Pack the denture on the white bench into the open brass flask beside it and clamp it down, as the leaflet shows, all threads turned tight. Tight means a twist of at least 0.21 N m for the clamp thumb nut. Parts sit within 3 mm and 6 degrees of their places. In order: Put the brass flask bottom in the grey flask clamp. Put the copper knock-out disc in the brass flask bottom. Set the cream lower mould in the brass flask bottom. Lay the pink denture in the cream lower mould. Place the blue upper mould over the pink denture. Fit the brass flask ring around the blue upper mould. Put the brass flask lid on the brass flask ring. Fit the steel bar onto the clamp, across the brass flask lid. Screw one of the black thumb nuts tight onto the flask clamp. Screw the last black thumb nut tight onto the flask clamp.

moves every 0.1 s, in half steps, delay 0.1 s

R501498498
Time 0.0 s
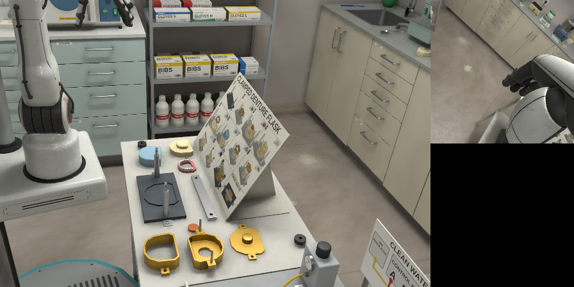C532 R408616625500600499590500543136t521485675i530648677m506649678r482650673l460647646e397554504

B498498500
B492491500
B483482499
B475474499
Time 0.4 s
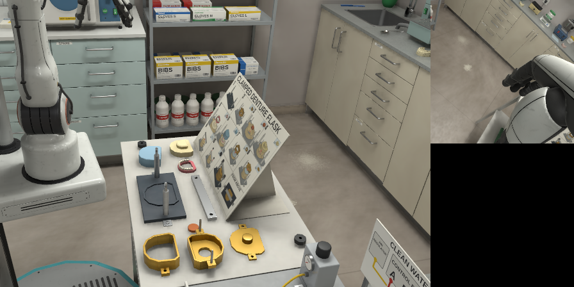C532 R407616620500600499590501543136t521485675i530648677m506649678r482650673l460647646e395554499

B469467499
B463461499
B459456499
B457454499
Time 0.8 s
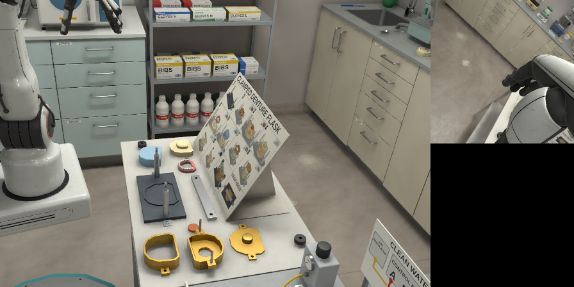C532 R401616598500600499591501542136t521485675i530648677m506649678r482650673l460647646e388554477

B456453499
B456454499
B457455499
B462460499
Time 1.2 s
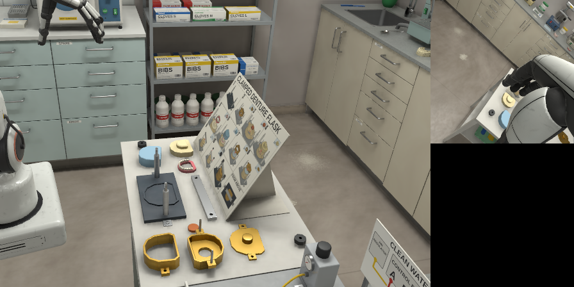C532 R392616571500600499591500542136t521484675i530648677m506649678r482650673l460647646e380554451

B467465499
B473471499
R502500500 B481479499
B489488500
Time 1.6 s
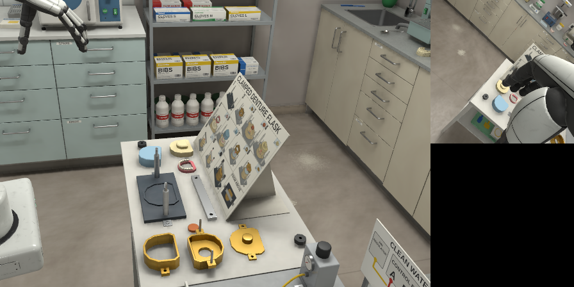C532 R387616554500600500591500542136t521484675i530648677m506649678r482650673l460647646e374554434

hold
hold
hold
hold
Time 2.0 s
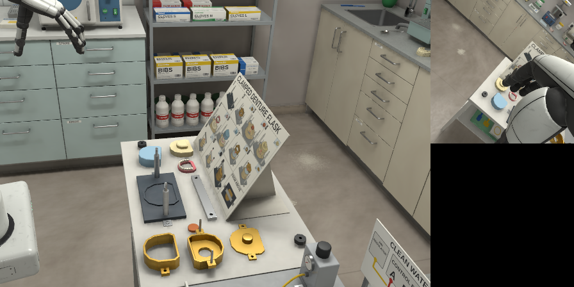C532 R386616554500600499591500542136t521484675i530648677m506649678r482650673l460647646e374554433

hold
hold
Ri501500500r500495501
Ri502500500m501500500r500467498l501482507
Ri503500500m502500500r502419471l506440504
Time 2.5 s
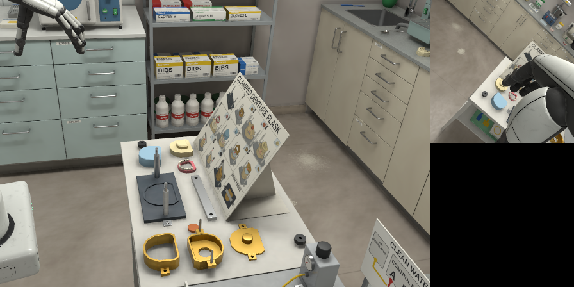C532 R386616554500600499591500542136t521485675i530648677m506649678r482646673l460646646e374554433

Rm503500500r503417436l510413472
Rr503450428l508433436
Rr501487453l503471440
Ri501500500r501500483l501498470
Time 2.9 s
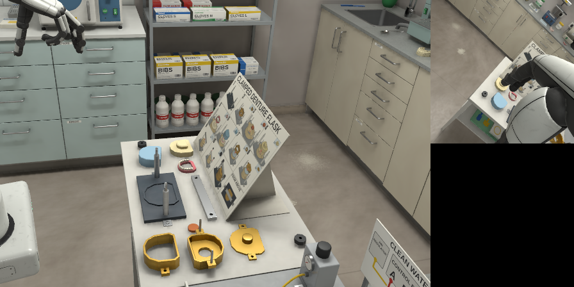C532 R386616553500600499591500542136t521484675i533648677m509649678r485557604l470554604e374554433

Rr500501495l500501491
R501492498t500504501i500493501m500496500r500500498l501501495
R505470495500498500500t500509501i500488501m500491500
R515446486500494500500t500511501i500486500m500488500r500500499
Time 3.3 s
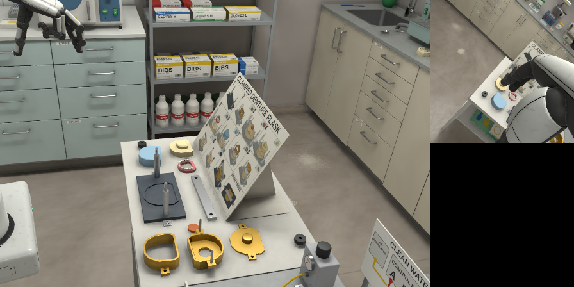C532 R386615553500600499591500542136t521487676i533643678m509647678r486557594l470555585e374554432

R533430469500488500500t500513500i500490500m500488500
R554430453500480500500t500505500m500495500
R576446435500474500500t500505500m500495500
R588468424500470500500t500504500i500498500m500498500
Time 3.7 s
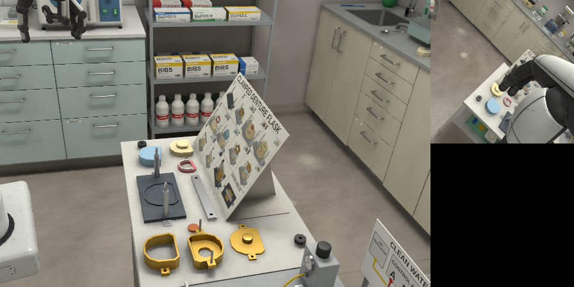C532 R395601546500600499585501553112t522499676i533631678m509635678r486557594l470556584e373556421

R587488422502470500500t500501500i501500500m500499500
R582498427501474498500t500501500i500501500m500498500
R578508433500478498500i500501500
R576514435500478498500
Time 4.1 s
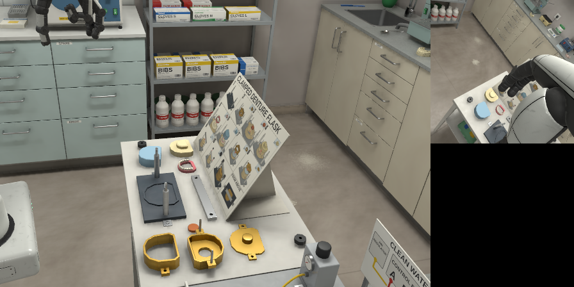C532 R413599530499600500571501570109t522502677i534631678m509632678r486557594l470556584e362560408

R574518435500480498500
R570520436500482498500
R569524439500484498500
R571528440500484498500
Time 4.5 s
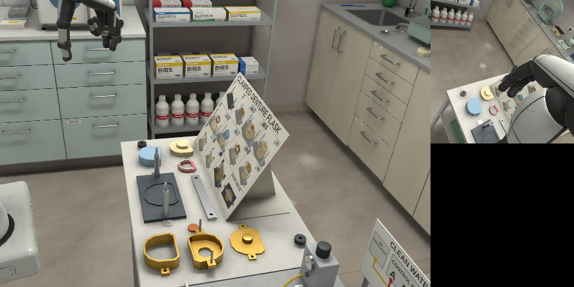C532 R429603517499600500560501580108t522502677i534631678m509631678r486557594l470556584e348562411

R573532438500484498500
R574536435500484498500
R578540433498484499500
R581544430498486499500
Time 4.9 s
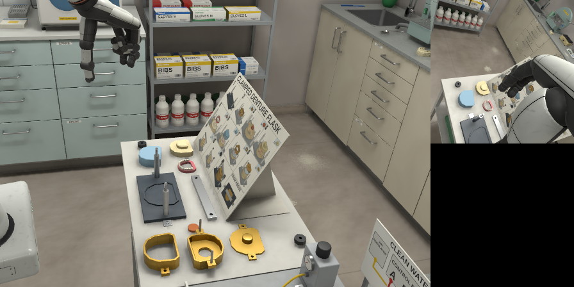C532 R445610504499600501549500587108t522502677i534631678m509631678r486557594l470556584e345560424

R586550426498486499500
R586554424498486499500
R584558427498488499500
R585560429498488499500
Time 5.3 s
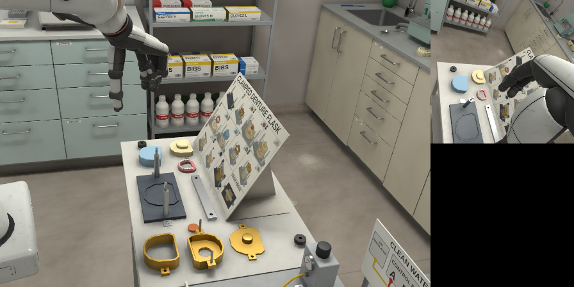C532 R463621488499600501539500592108t522502677i534631678m509631678r486557594l470556584e356556435

R584566427498490499500
R581568430498492499500
R578572433498494499500
R576576433498494499500
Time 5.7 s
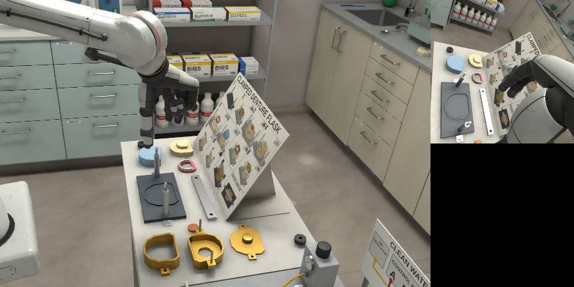C532 R481636473499600501532499595108t522502677i534631678m509631678r486557594l470556584e377554438

R570578436
R569582441497496497500
R565588446
R557596450
